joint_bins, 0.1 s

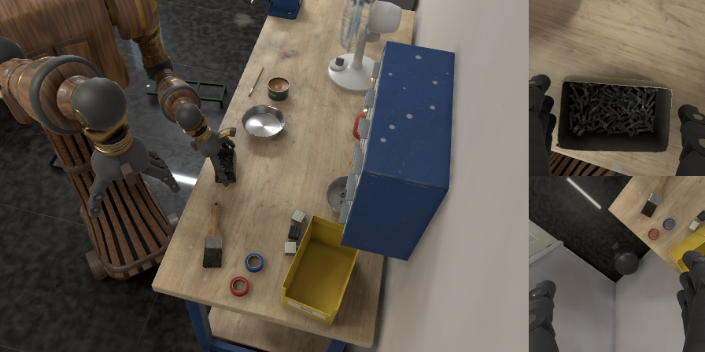R joints 110 -21 3 8 -112 -68, 679 11 521, 0 0 -100, 0 100 0, 126, tips 0 -75 145, 23 74 147, 0 74 147, -23 74 147. L joints -21 9 130 -12 -97 154, 356 342 36, 23 34 -91, 88 -47 4, 126, tips 0 76 145, 23 -74 147, 0 -74 147, -23 -74 147. Torso joints 877. Camera 1220 -35 1253, -50 31 -81, 50 86 1

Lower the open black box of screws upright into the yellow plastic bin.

129 128 127 128 129 128 255 128 128 128 128 128 128 128 128 128 128 128 128 128 127 128 127 129 128 255 128 128 128 128 128 128 128 128 128 128 128 128 128
